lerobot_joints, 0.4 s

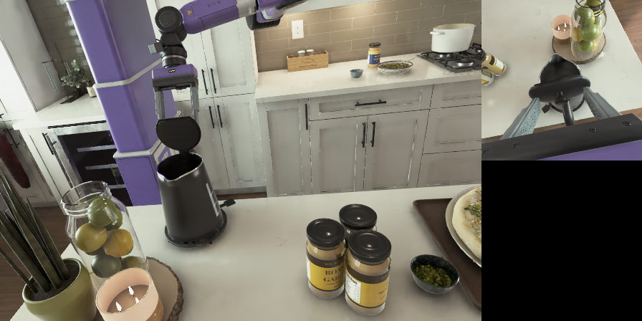R joints 70 102 97 99 111 76 95, 82 -612 296, 1 -53 -85, -100 -1 0, 79. Torso joints 584. Camera 348 -1344 571, -14 87 -48, 99 8 -14
{"j1.pos": 70.4, "j2.pos": 102.1, "j3.pos": 97.3, "j4.pos": 98.9, "j5.pos": 111.2, "j6.pos": 76.3, "j7.pos": 95.3, "grip.pos": 72, "t1.pos": 584.1}

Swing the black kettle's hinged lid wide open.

{"j1.pos": 69.4, "j2.pos": 104.7, "j3.pos": 95.0, "j4.pos": 101.7, "j5.pos": 108.7, "j6.pos": 78.3, "j7.pos": 94.3, "grip.pos": 72, "t1.pos": 584.2}
